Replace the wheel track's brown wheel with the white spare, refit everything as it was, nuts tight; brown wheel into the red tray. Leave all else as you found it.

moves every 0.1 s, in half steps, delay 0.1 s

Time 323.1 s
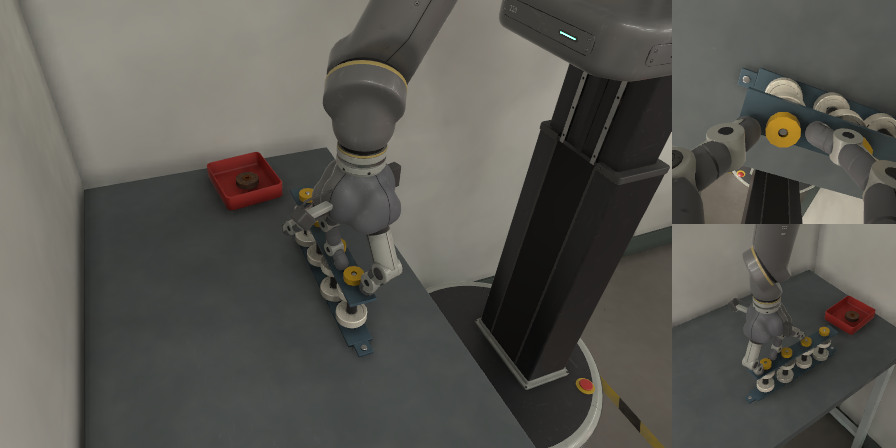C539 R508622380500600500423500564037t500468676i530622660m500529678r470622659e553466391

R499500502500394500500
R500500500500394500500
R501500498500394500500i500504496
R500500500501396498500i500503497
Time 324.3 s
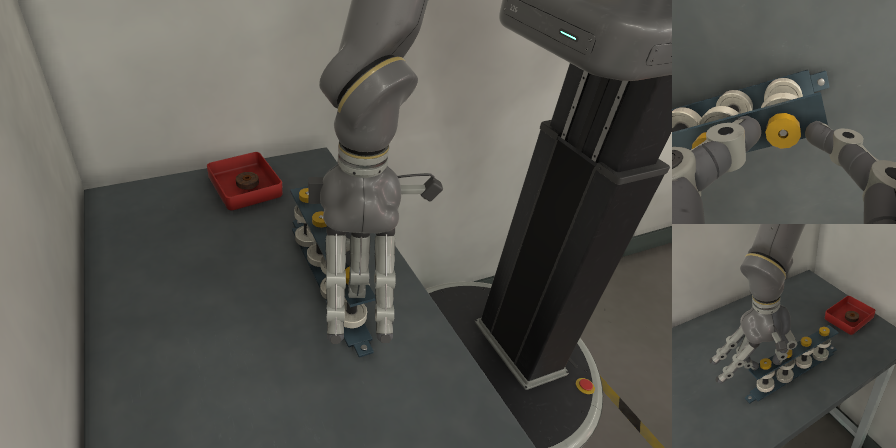C539 R508622379500600500523500403037t500468676i530619662m500529678r470622659e534463411

R502500501500394500500i500503497
R500500500500394500500i500503497
R500500500500394500500i500503497e477506528
R499500502498394499500
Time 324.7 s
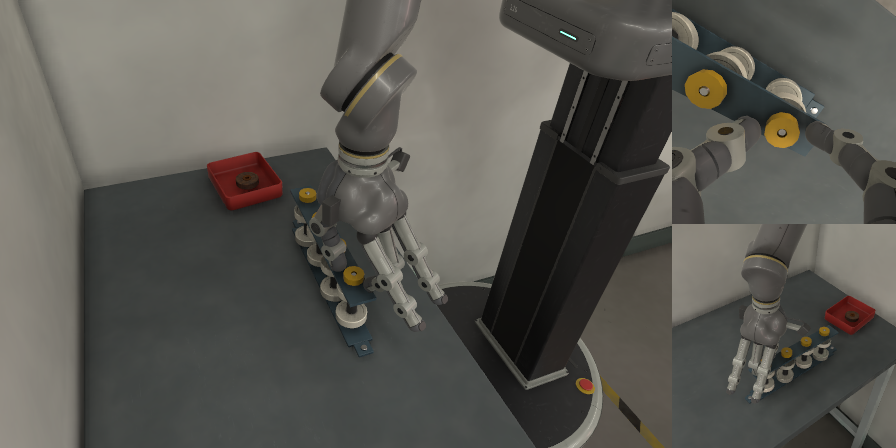C539 R509622379500600500587500451037t500468676i530617664m500529678r470622659e528464418

R501500503500394500500
R501500503500394500500
R500500500500394500500i500506495
R500500500500394500500
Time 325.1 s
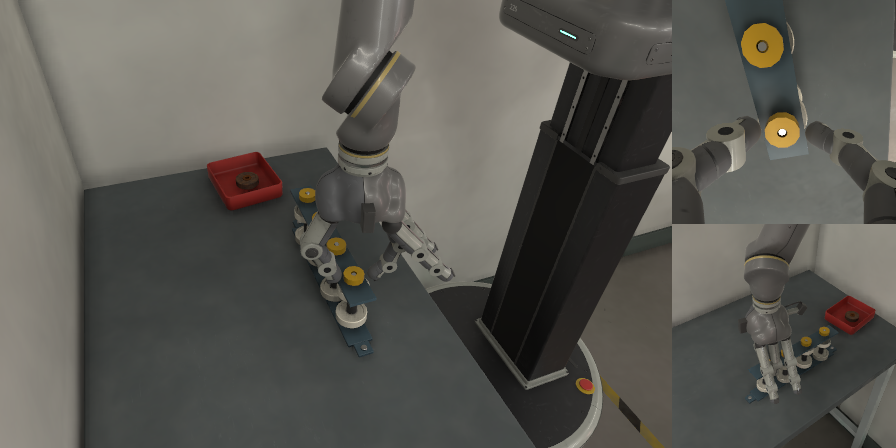C539 R509622380500600500595500531037t500468676i530616665m500529678r470622659e523467425

R500500500500398500500
R500500500500416500500i500505496
R500500500500440500500i500505496
R499500502500470500500i500505496
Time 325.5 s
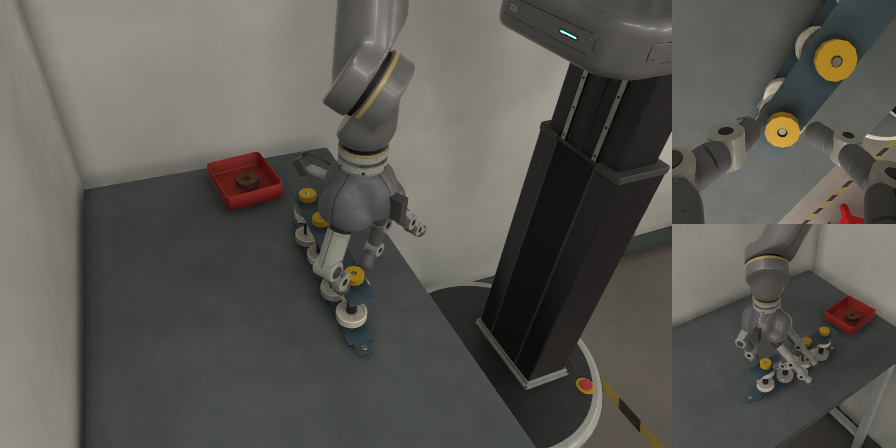C539 R508622380500600500552500586037t500468676i530620662m500529678r470622659e519469430

R500500500498492499500i500504496
hold
hold
Rt500505500m500496500r500503498
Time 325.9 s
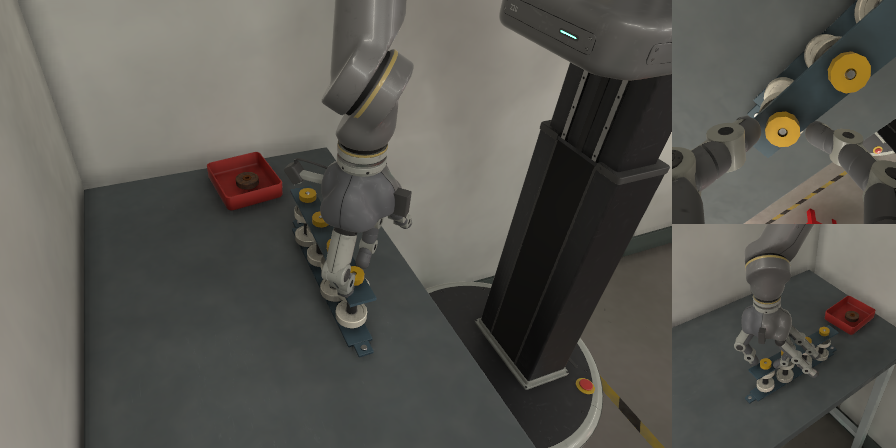C539 R508622380500600500544500590037t500468676i530624658m500529678r470622659e518469431

Rm500495500
Rt500505500
Rt500505500m500495500
Rt500502500m500499500
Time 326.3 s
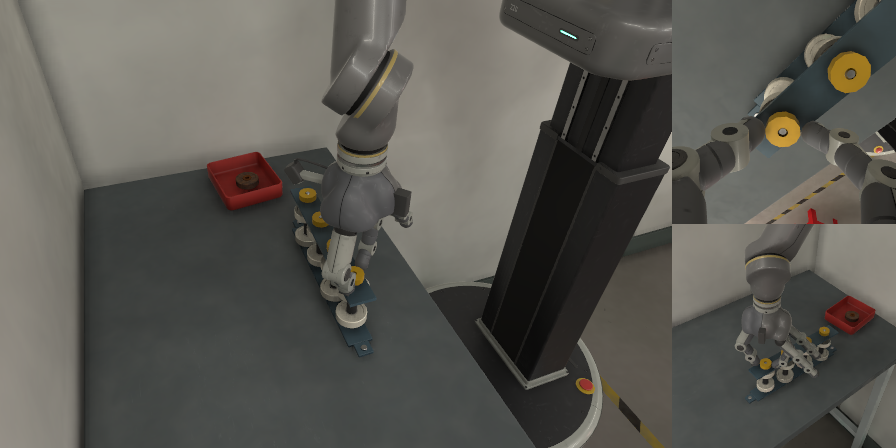C539 R508622380500600500545500589028t500473676i530624657m500524678r470624657e518469431

Rt500503499i500499501m500495499r500499501
Rt500507497i500494505m500489496r500494505
Rt500511496i500493506m500483494r500493506
R500500500500504500500t500511496i500492506r500492506
R500500500500522500500t500512496i500492506m500484494r500492506
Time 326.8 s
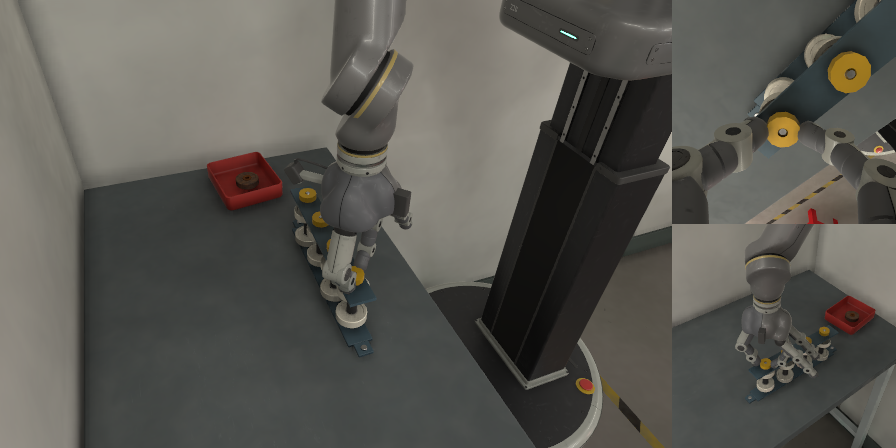C539 R508622380500600500545500589023t500475675i530619661m500521677r470619661e519469431

R500498500500546500500i500492506r500492506
R502498501500576500500i500492505r500492505e521486473
R502500501502598501500i500492505r500492505
R502500501502606501500i500492505r500492505
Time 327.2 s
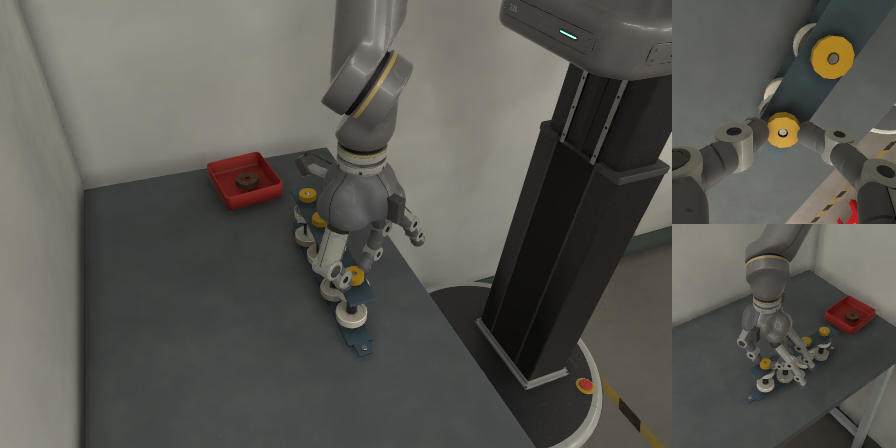C539 R508622380500600500579500561023t500475675i530610668m500521677r470610668e522467426

R500498500500608500500i500492505r500492505
R500500500500608500500i500492505r500492505
R500500500500606500500i500492504r500492504
R500498500500606500500
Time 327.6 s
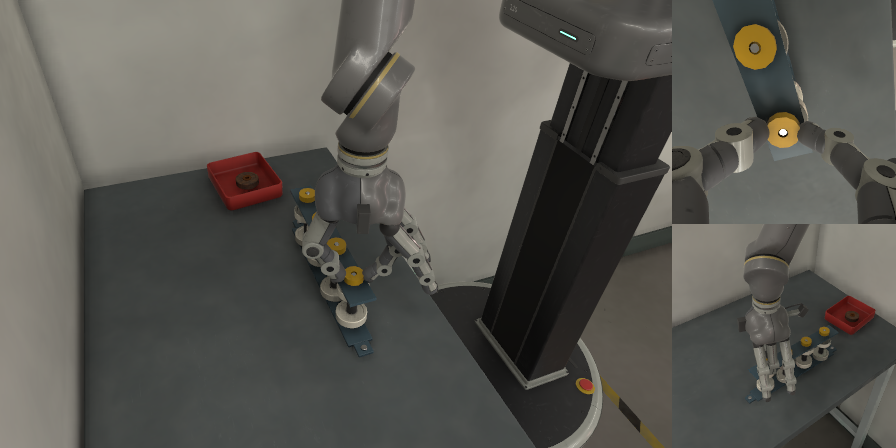C539 R508623379500600500598500482023t500475675i530601674m500521677r470601674e527465419

R500498500500608500500
R500500500500606500500i500497501r500497501
R500500500500606500500
R500500500500606500500
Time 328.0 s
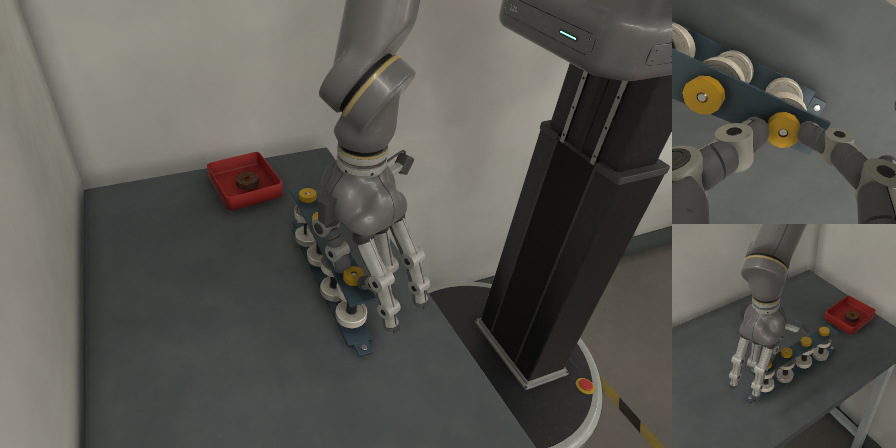C539 R508623379500600500553500415023t500475675i530595676m500521677r470595676e532463412

R500500500500606500500
R500498500500608500500
R500500500500608500500e530498467
R500500500500606500500
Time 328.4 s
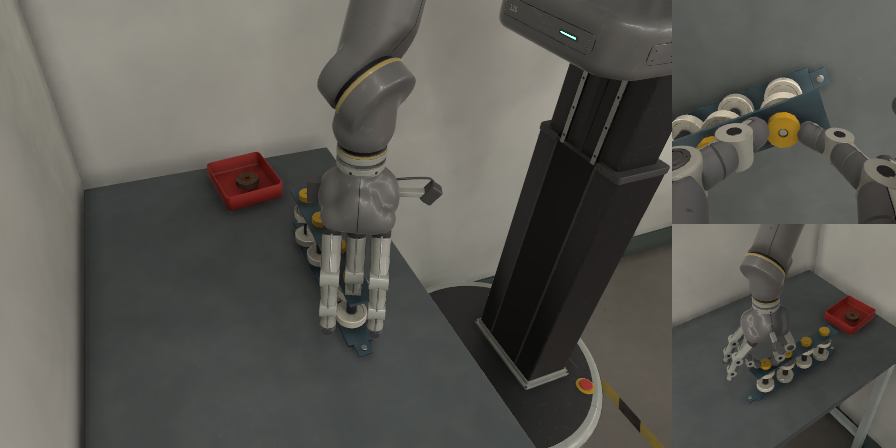C539 R508623379500600500483500401023t500475675i530595676m500521677r470594676e536463408

R500498500500606500500
R500500500500606500500
R500500500500606500500
R500500500500606500500
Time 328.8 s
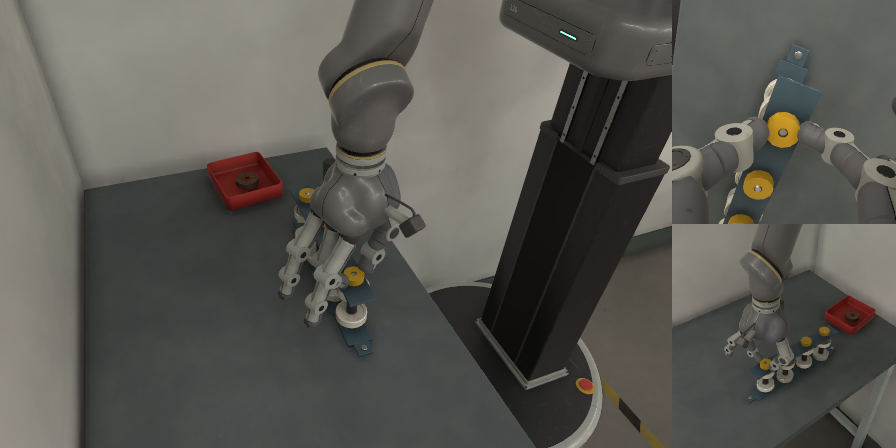C539 R508623380500600500416500446023t500475675i530595676m500521677r470594676e542463401

R502500501500608500500
R502500501500606500500
R502500501500606500500
R502500501500606500500
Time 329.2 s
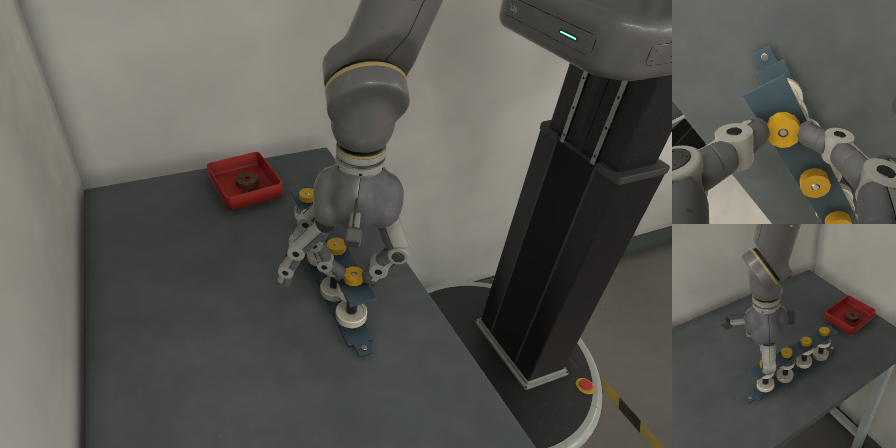C539 R508623380500600500406500535023t500476675i530595676m500521677r470594676e551465392

R502500501500606500500
R502500501500606500500
R502500501502608501500e548524458
R502500501502608501500
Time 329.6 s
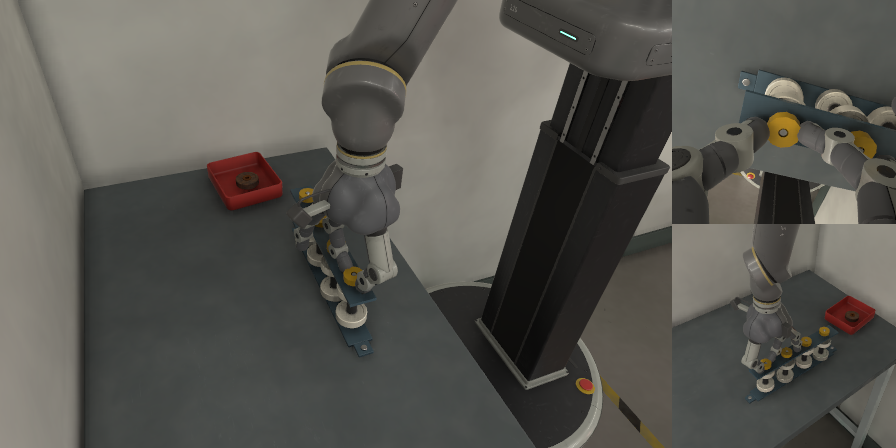C539 R508623380500600500463500593023t500476675i530595676m500521677r470594676e560469384

R502500501500606500500
R502500501500606500500
R502500501500606500500
R502500501500606500500
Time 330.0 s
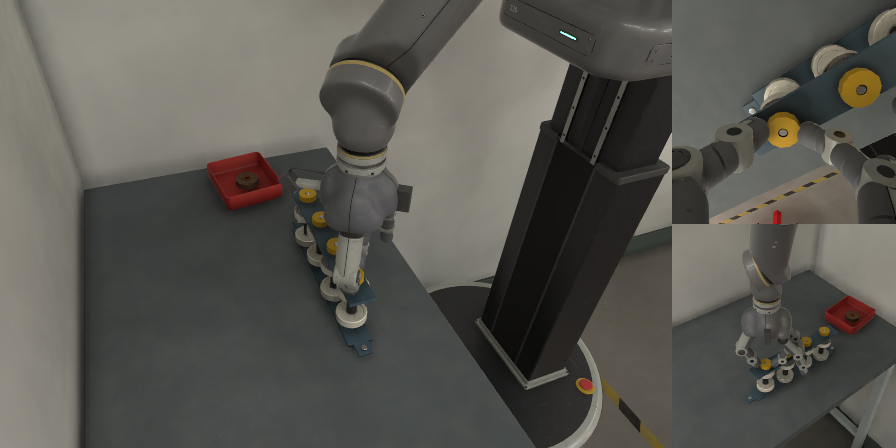C539 R508623380500600500544500590023t500476675i530595676m500521677r470594676e569475377

R502500501500604500500
R502500501500584500500
R502500501500560500500
R502500501500532500500e518516488
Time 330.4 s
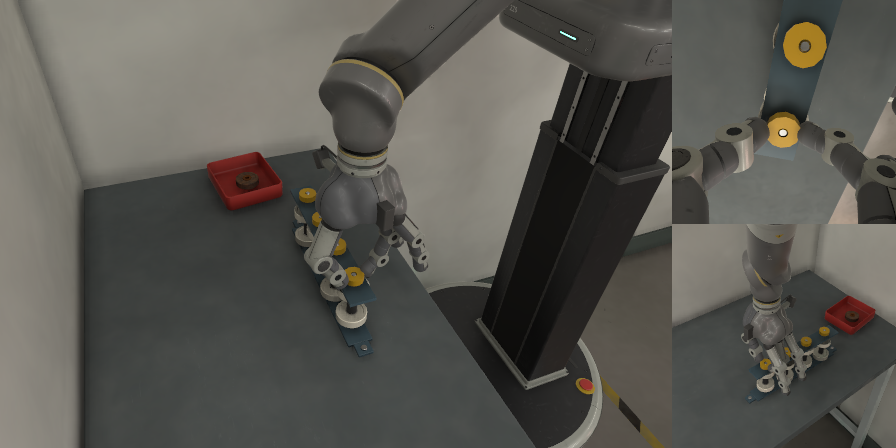C539 R508623380500600499592500540023t500475675i530595676m500521677r470594676e575481372

hold
hold
hold
R502498501t500506498m500492497
Rt500499500m500499500
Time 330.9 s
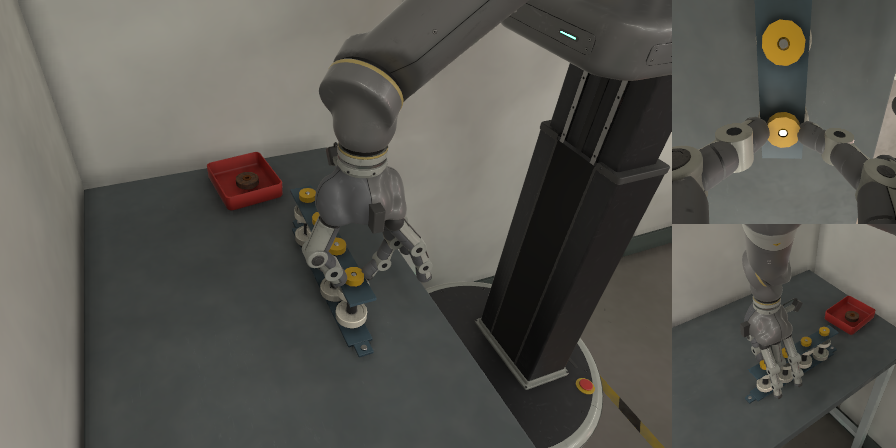C539 R508623380500600499595500531023t500475675i530595676m500521677r470594676e577482371

Rt500499500m500501500
R500498500500496500500t500498500m500503500
R499498502500476500500t500497500m500504500
R499498502500452500500t500497500m500504500
R500498500500424500500t500497500
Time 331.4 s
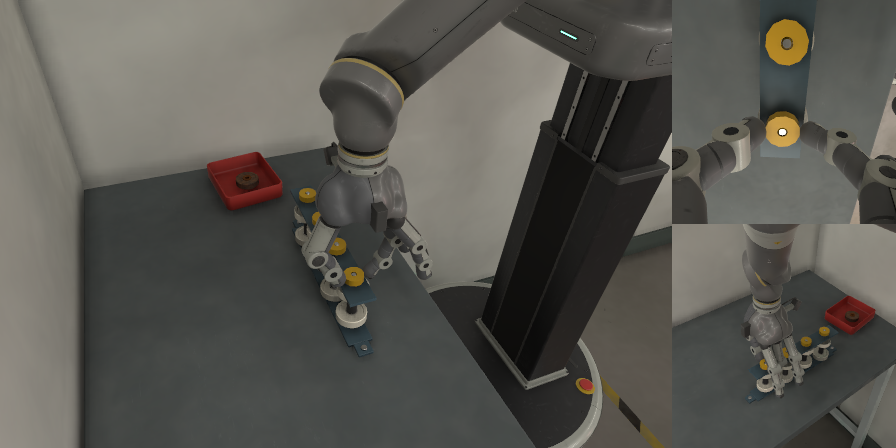C539 R509622380500600500590500544030t500472676i530595676m500524678r470594676e575480372

R499500502500402500500i500511494m500503500r500511494
R499500502500394500500i500520489r500520489
R499500502500394500500t500499500i500520489m500502500r500520489
R500498500500392500500i500515490r500515490
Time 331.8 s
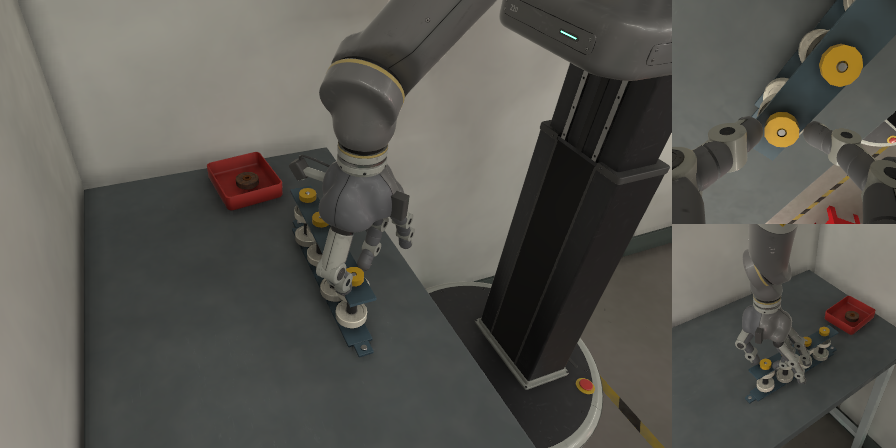C539 R508623380500600500546500589035t500470676i530603672m500527678r470603672e569475377

R498498499500394500500i500512491r500512491
R497500501500394500500i500509493r500509493
R500500500500394500500i500507495r500507494
R500498500500394500500
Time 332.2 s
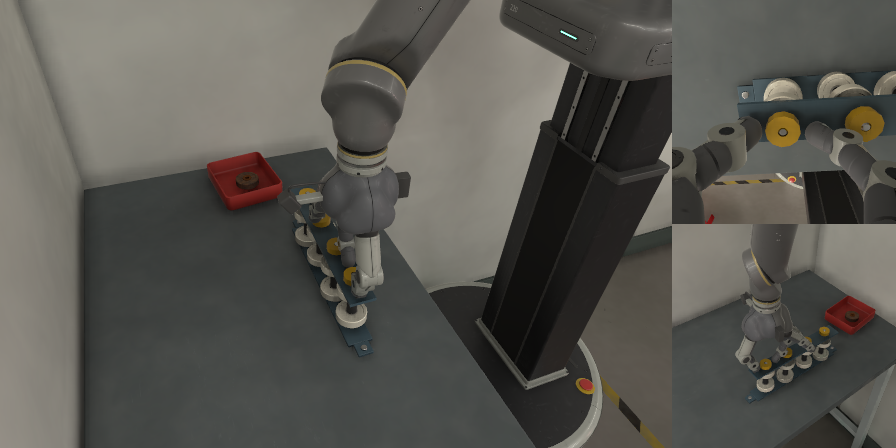C539 R508623380500600500456500590036t500469676i530623659m500528678r470623659e558468386

R500498500500394500500i500501499
R500500500500394500500
R498500499500392500500i500502498r500503497
R500500500501394498500r500503497
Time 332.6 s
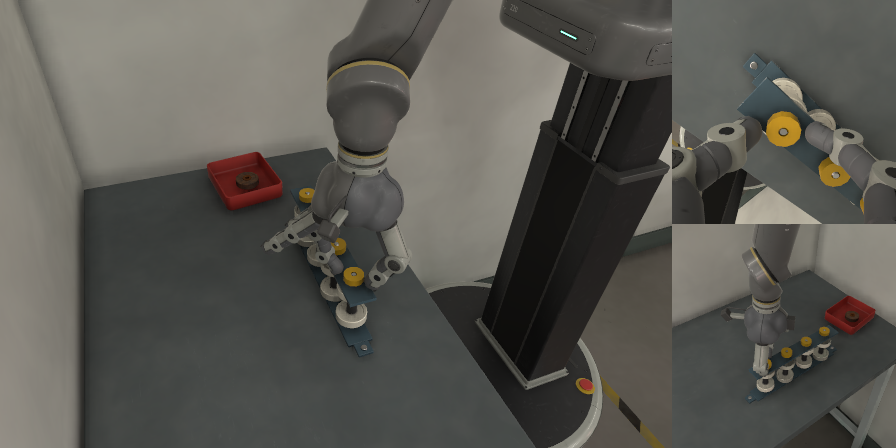C539 R508622380499600500404499528036t500469676i530623658m500528678r470620661e549464394

R500500500501394498500
R500500500498394499500r500503497
R500500500498394499500r500503497
R500500500500394500500i500503497r500503497
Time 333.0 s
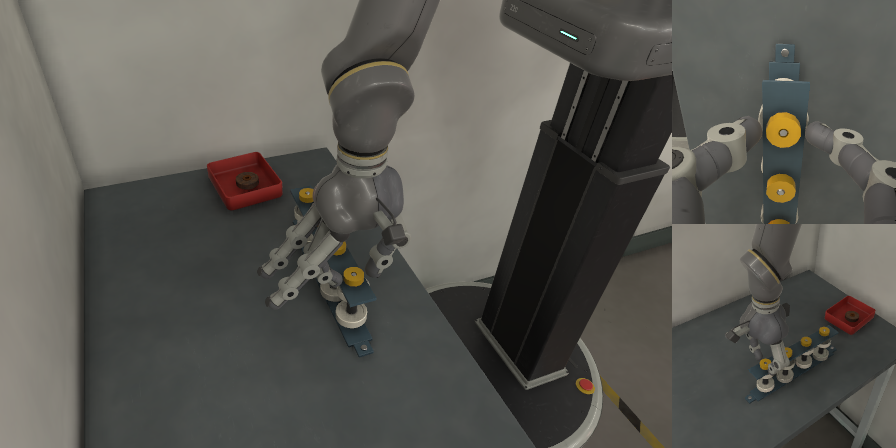C539 R508622379500600500415500448036t500469676i530623659m500528678r470619662e542463402

R501500498500394500500r500507494
R503500499500394500500
R501498503500394500500r500507494
R499498502500394500500
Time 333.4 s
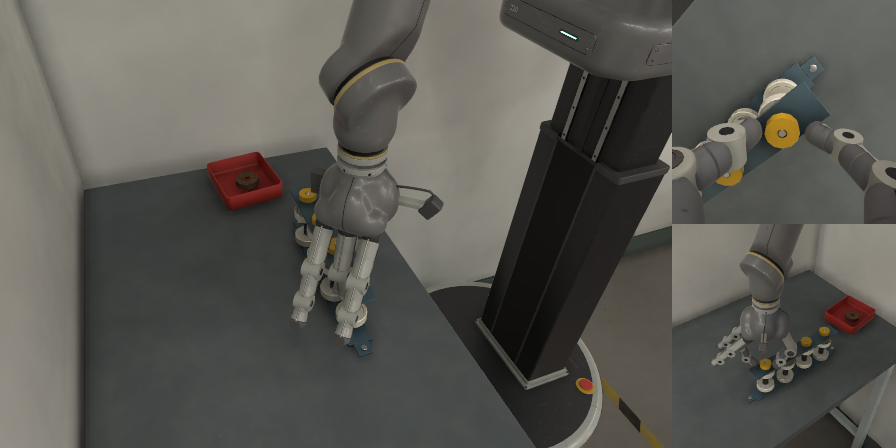C539 R508622379500600500482500402036t500469676i530622659m500528678r470623659e536463408

R500500500500394500500
R502502501500394500500
R502500501500394500500e480506523
R502500501500394500500
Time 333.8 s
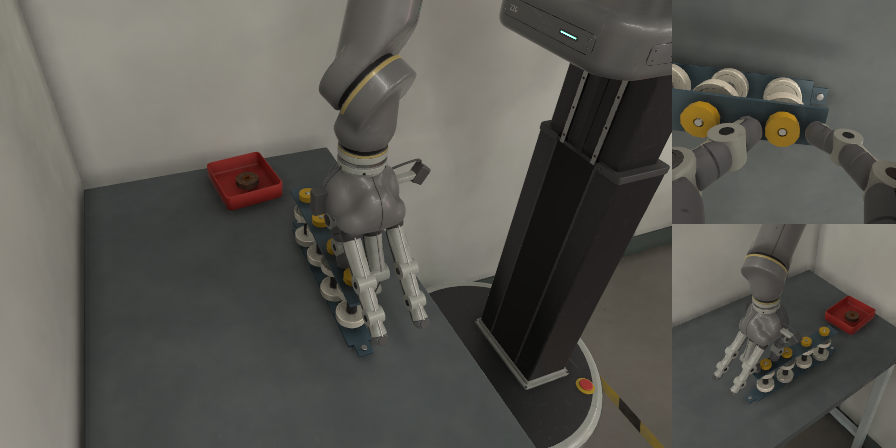C539 R508622379500600500552500414036t500469676i530622659m500528678r470625657e532463413

R502500501502394501500
R499500502500394500500
R499500502500394500500
R499500502500394500500
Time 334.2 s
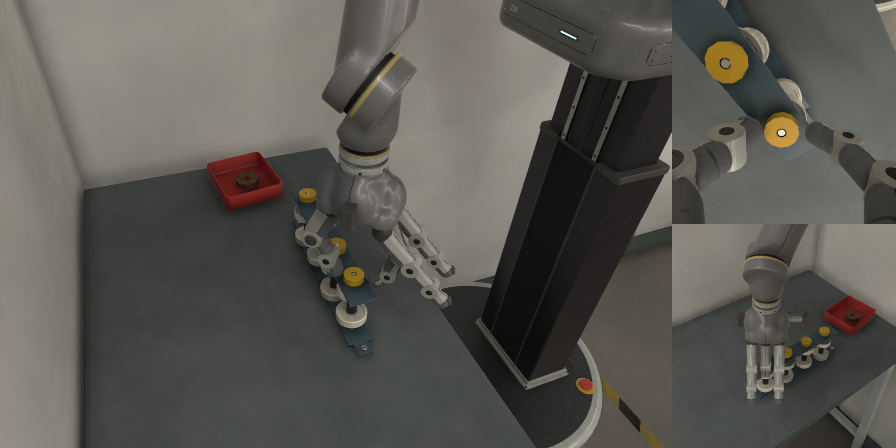C539 R508622380500600500600500491036t500469676i530622659m500528678r470625657e526465421

R500500500500394500500
R500500500500394500500
R500500500500398500500
R500500500500418500500
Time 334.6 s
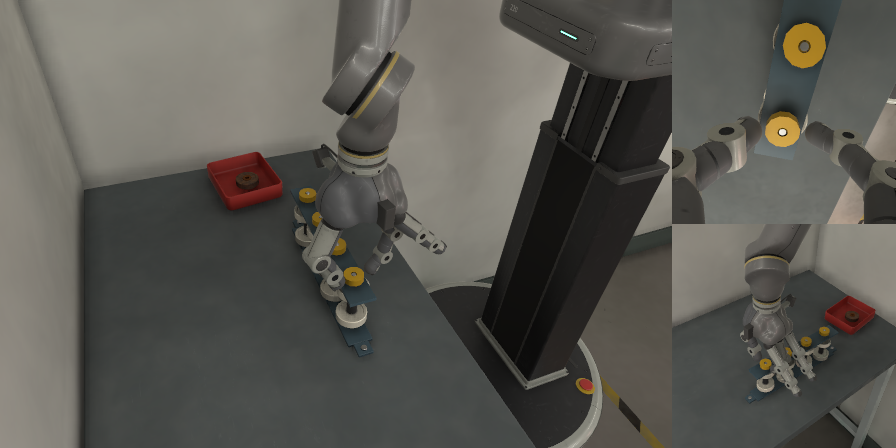C539 R508622380500600500574500567036t500469676i530622659m500528678r470625657e520468428

R500500500500440500500
R500500500500468500500
hold
hold
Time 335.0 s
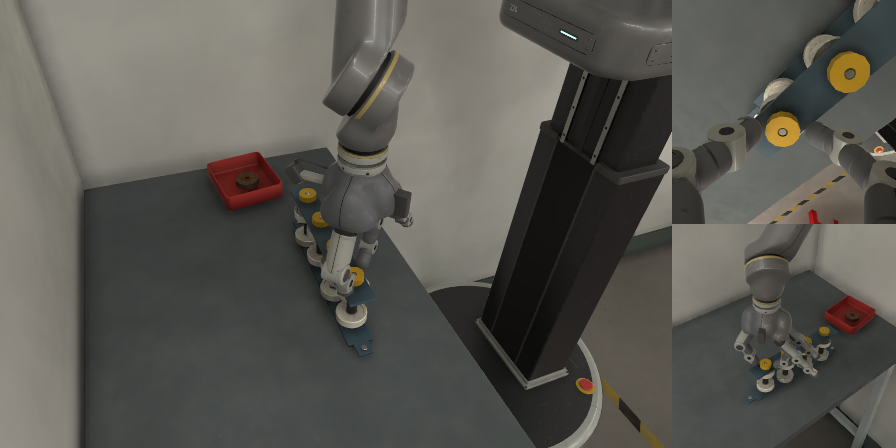C539 R508622380500600500544500590036t500469676i530622659m500528678r470625657e519469431

Rt500504500i500502498m500497500
Rt500505500m500496500
Rm500496500
Rt500505500m500496500
Rt500505500m500496500
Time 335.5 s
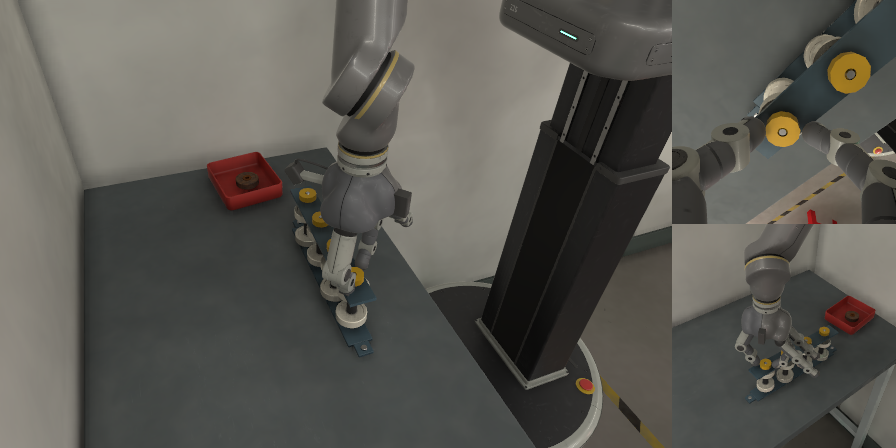C539 R508622380500600500545500589027t500474676i530621660m500524678r470625657e519469431

Rt500499500m500496500
Rt500503499m500496499r500499501
Rt500507497i500499500m500490496r500496504
Rt500513496i500495504m500485494r500492507
Rt500512496i500492506r500491508
R500498500500504500500t500512496i500494505m500485495r500492507
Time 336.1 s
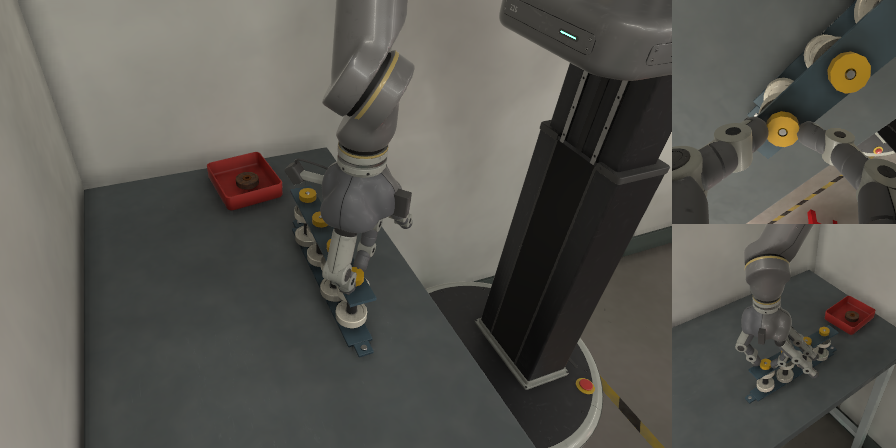C539 R508622380500600500545500589023t500475676i530616665m500521677r470620661e519469431

R502498501500522500500i500496503r500491506
R502500501500544500500i500498501r500493505
R502500501500570500500r500495503
R502498501500590500500
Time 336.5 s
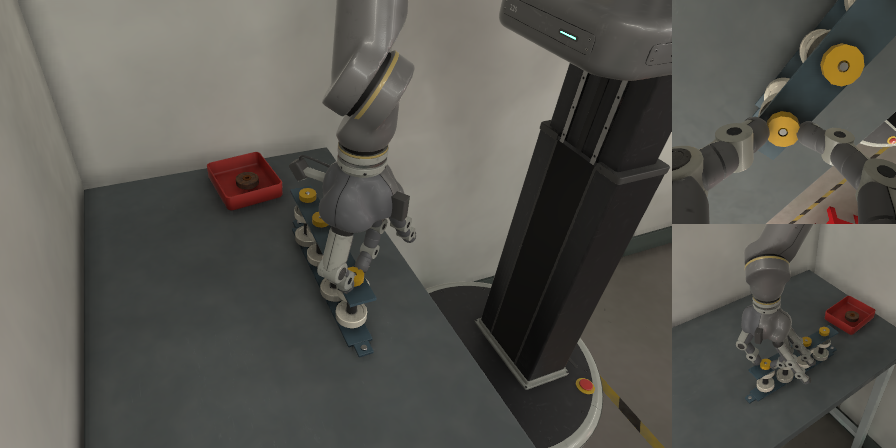C539 R508623380500600500565500576023t500475676i530609670m500521677r470607671e521468428

R502500501500598500500i500496502
R500500500500600500500i500495503
R500498500500600500500i500494503r500505497e524488468
R500500500500598500500i500494503
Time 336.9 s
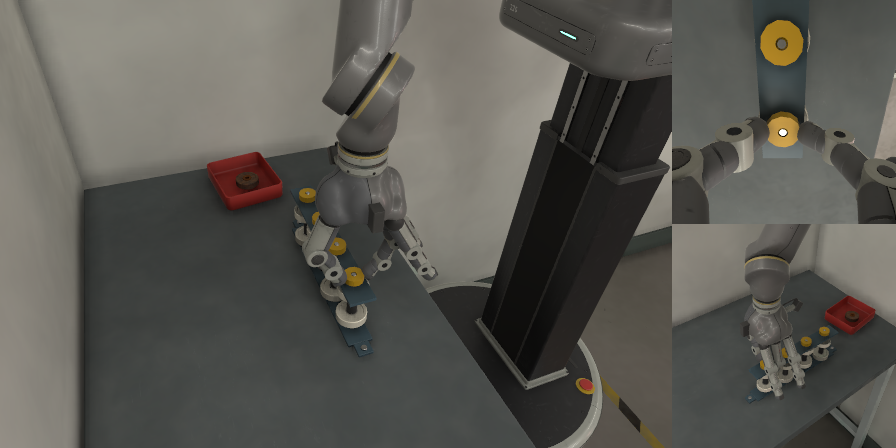C539 R508623380500600500598500520023t500475676i530606671m500521677r470602674e524466424

R500500500500598500500
R500498500500600500500i500495502
R500500500500600500500
R500500500500600500500i500496502
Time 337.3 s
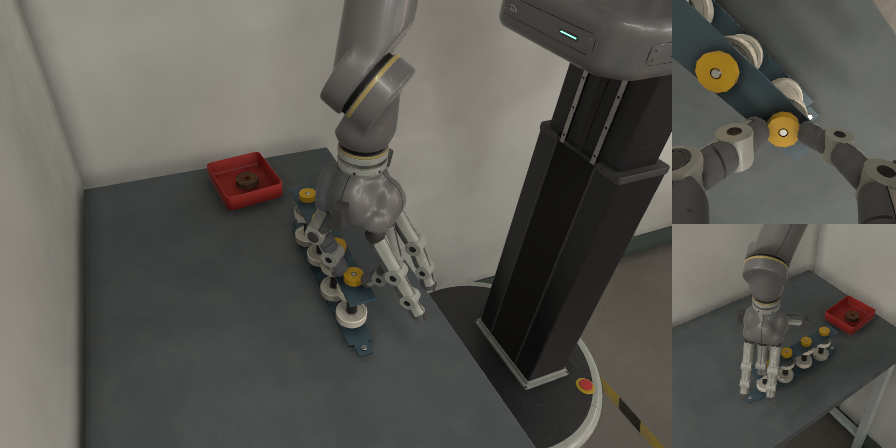C539 R508623379500600500578500438023t500476675i530598675m500521677r470607671e530464415

R500500500500598500500
R500500500500598500500
R500500500500598500500
R500500500500598500500e526498469
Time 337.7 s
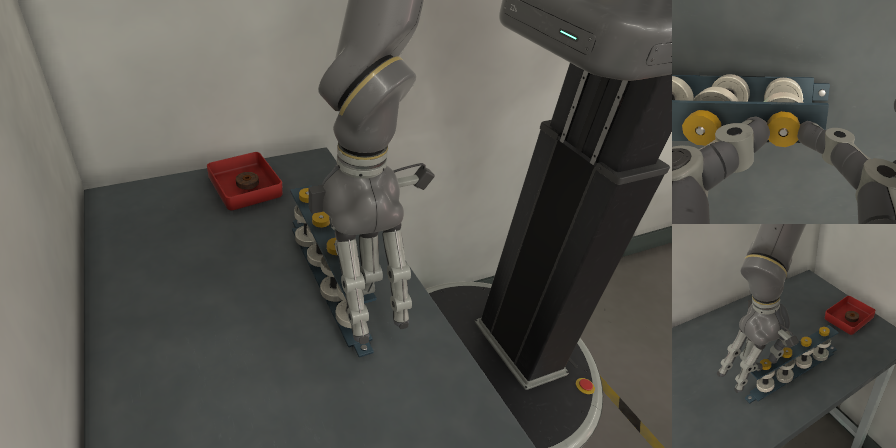C539 R508623379500600500513500401023t500476675i530596676m500521677r470608671e535463409

R500500500500598500500
R500500500500598500500
R500500500500600500500
R500500500500600500500
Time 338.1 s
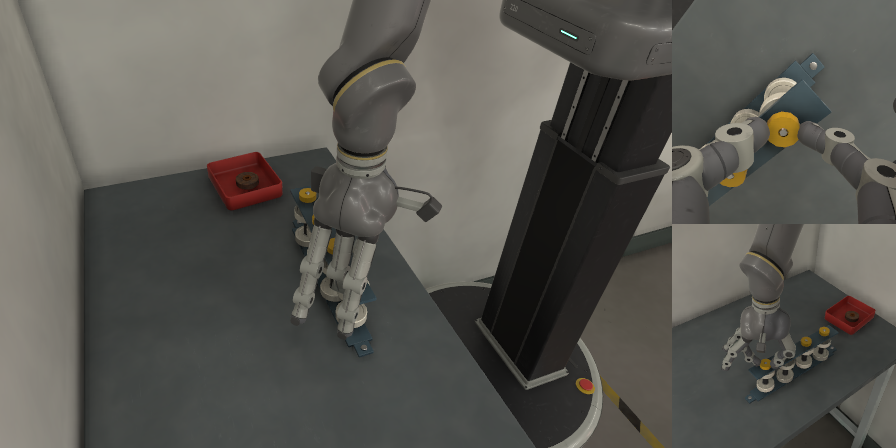C539 R508623380500600500440500420023t500476675i530596676m500521677r470608671e541463403

R500500500500598500500
R500500500500598500500
R500500500500598500500
R500500500500598500500
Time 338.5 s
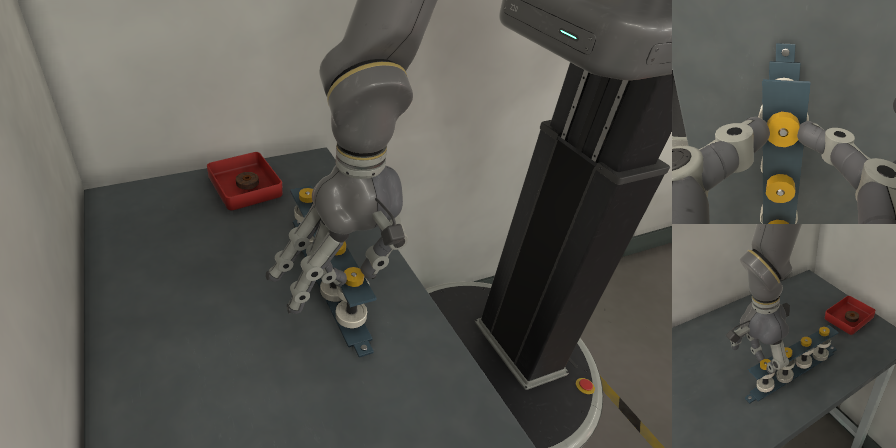C539 R508623380500600500403500475023t500476675i530596676m500521677r470608671e545464398

R499500502500598500500e534508467
R499500502500598500500
R500500500500588500500
R500500500500574500500
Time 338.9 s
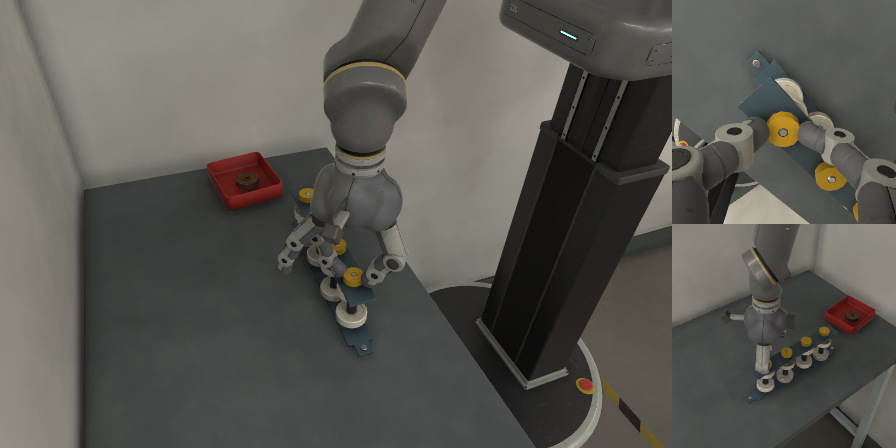C539 R508623380501600500417501556023t500476675i530596676m500521677r470608671e553466390

R500500500500542500500
R500500500501512503500
hold
hold
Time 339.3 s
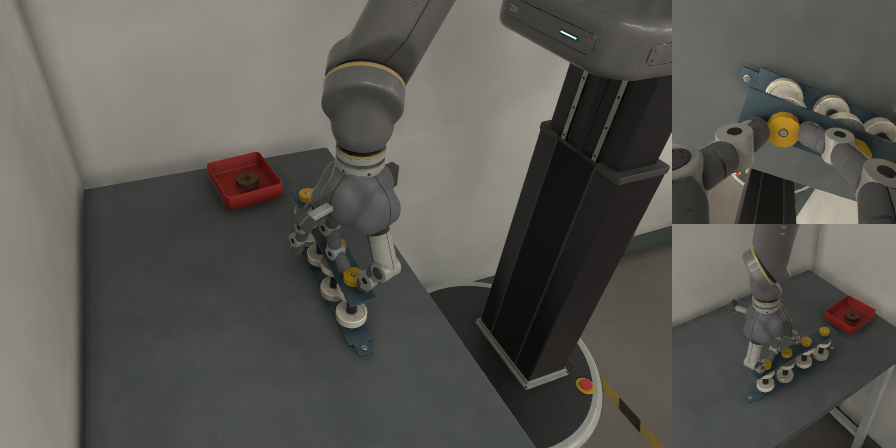C539 R508623380500600500435500576023t500476675i530596676m500521677r470608671e555467388

R499502502500512500500t500514495i500501499m500480492r500501499
R499504502500528500500t500524490i500503498m500466483r500502498
R500504500500538500500t500531486i500502499m500457476
R500506500500542500500t500531485i500499500m500457475r500503498
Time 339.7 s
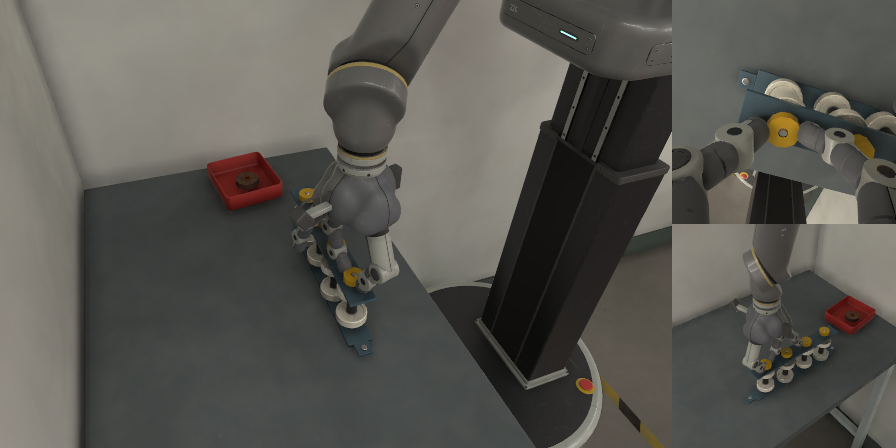C539 R508623380500600500447500585021t500476675i530597675m500521677r470605672e557468386

R499506502500544500500m500456475
R501506503501544498500t500530486r500504497
R501504503501542498500i500499501r500503498
R501504503500542500500
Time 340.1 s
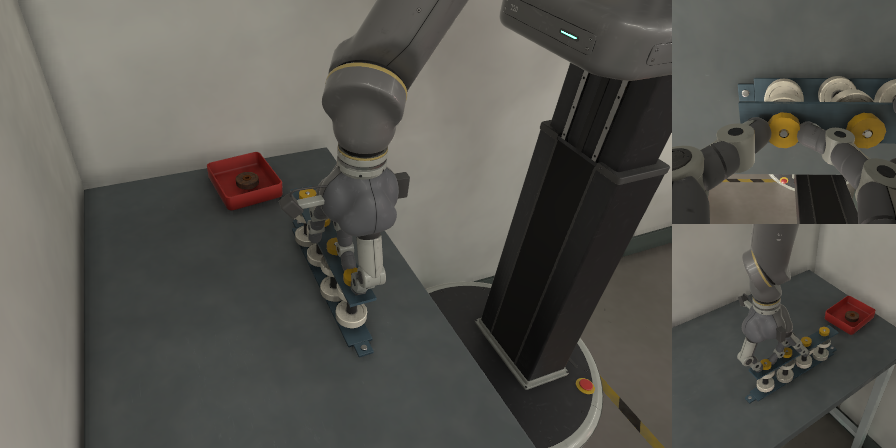C539 R508623380500600500477500597021t500477675i530595676m500521677r470605672e560470383

R501506503500534500500
R501506503500526500500
R501504503500516500500
hold
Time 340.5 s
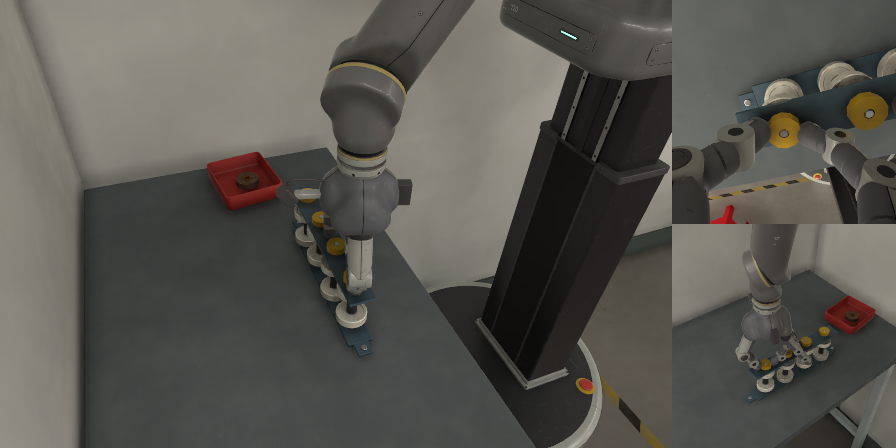C539 R508623380500600500499500600021t500477675i530595676m500521677r470605672e562471381

hold
R501504503500498500500t500523490m500465483r500502499
R501502503500494500500t500508497m500487496r500501500
R501502503501492498500t500499500m500501500
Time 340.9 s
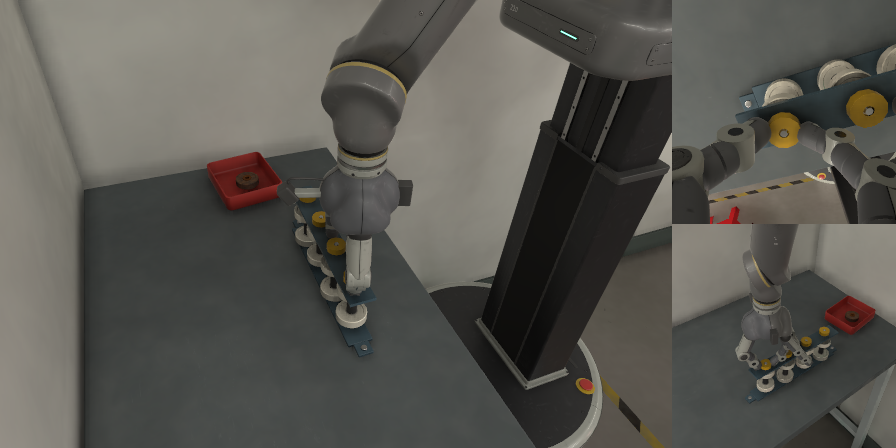C539 R508623380500600500497500600021t500477675i530595676m500521677r470606672e562471382

R501502503501494498500t500498500m500502500
R501500503t500497500m500503500
R499496502t500497500m500504500
R499482502t500487500i500514492m500513500r500509494
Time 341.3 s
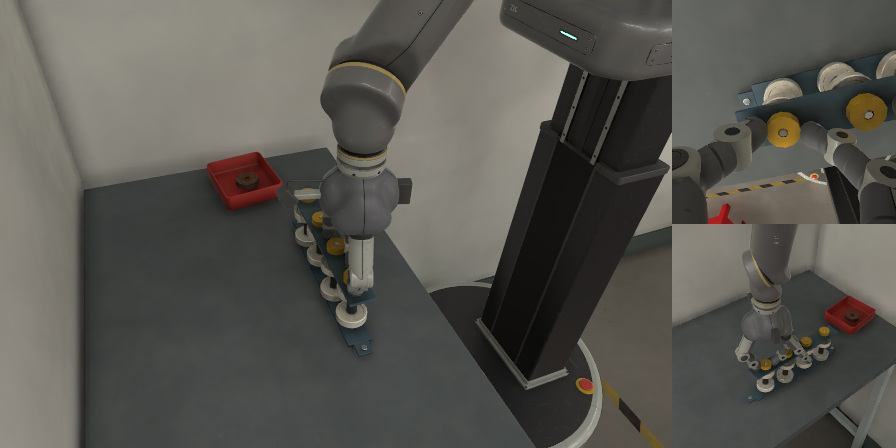C539 R508623380500600500493500600028t500473675i530595676m500524677r470605672e562471382

R500466500t500476500i500519489m500520501r500515489
R501444506t500480500i500520488m500519501r500512492
R497426515t500487500i500518488
R489420531i500512491m500506500r500506495
